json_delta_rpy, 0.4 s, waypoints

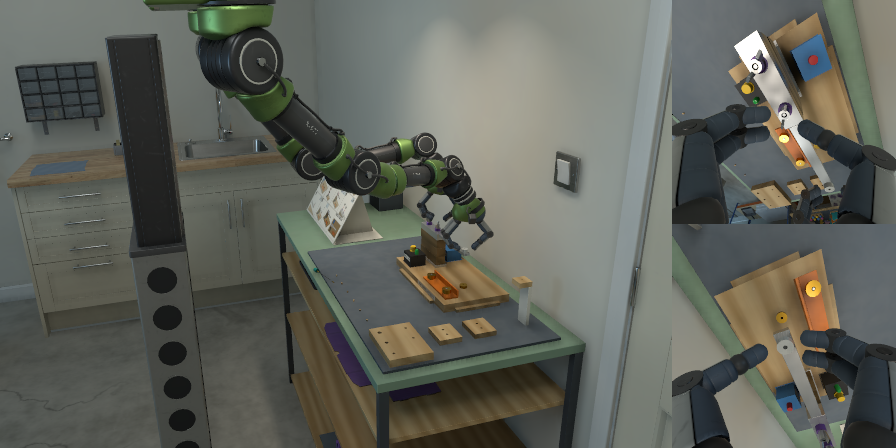R 693 16 150, -5 -2 -100, -96 27 5, 33, tips 0 -25 129, 12 24 130, -12 25 130. L 694 197 179, -6 4 -100, 83 -55 -7, 26, tips 0 22 129, 12 -21 131, -12 -21 131. Base. Camera -46 -1343 778, 24 91 -34, 96 -27 -3

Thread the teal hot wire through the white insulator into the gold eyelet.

{"right": {"position": {"x": 0.0, "y": 0.3, "z": 19.8}, "rotation": {"roll": 0.0, "pitch": 0.1, "yaw": 0.0}, "thumb": {"thumb_x": 0.0, "thumb_y": 0.3, "thumb_z": -0.1}, "index": {"index_x": 0.0, "index_y": 0.1, "index_z": -0.1}, "middle": {"middle_x": 0.0, "middle_y": -1.4, "middle_z": 0.0}}, "left": {"position": {"x": 0.0, "y": -0.1, "z": 0.1}, "thumb": {"thumb_x": 0.0, "thumb_y": -0.6, "thumb_z": -0.4}, "index": {"index_x": 0.0, "index_y": -0.4, "index_z": 0.0}, "middle": {"middle_x": 0.0, "middle_y": -0.4, "middle_z": -0.7}}, "base": {"forward": -0.1, "left": 0.0, "turn_left": 0.0}}
